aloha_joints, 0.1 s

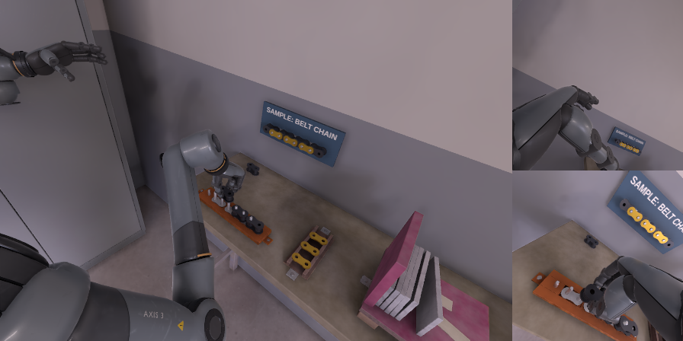R joints 14 34 -12 117 12 -99 53, 551 -313 79, -5 4 -100, 85 -52 -6, 15, tips 17 29 123, 25 61 124, 6 61 124, -13 42 57. L joints 46 73 -47 97 8 27 139, 628 126 365, -3 -98 -19, -92 10 -39, 96, tips 17 13 122, 29 -106 123, 6 -107 125, -18 -107 121. Torso joints 647. Base. Camera 33 -461 568, 80 10 -60, 20 -97 10
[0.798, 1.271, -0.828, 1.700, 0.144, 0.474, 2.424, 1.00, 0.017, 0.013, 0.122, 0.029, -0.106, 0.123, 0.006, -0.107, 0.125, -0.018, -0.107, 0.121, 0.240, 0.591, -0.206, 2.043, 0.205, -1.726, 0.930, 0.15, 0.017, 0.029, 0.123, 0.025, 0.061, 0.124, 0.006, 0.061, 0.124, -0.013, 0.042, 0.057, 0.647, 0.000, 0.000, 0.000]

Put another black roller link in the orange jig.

[0.798, 1.271, -0.828, 1.700, 0.144, 0.474, 2.424, 1.00, 0.017, 0.013, 0.122, 0.029, -0.106, 0.124, 0.006, -0.107, 0.125, -0.018, -0.107, 0.121, 0.241, 0.587, -0.212, 2.030, 0.201, -1.718, 0.934, 0.01, 0.018, 0.038, 0.120, 0.025, 0.056, 0.123, 0.006, 0.057, 0.122, -0.013, 0.041, 0.057, 0.647, 0.000, 0.000, 0.000]
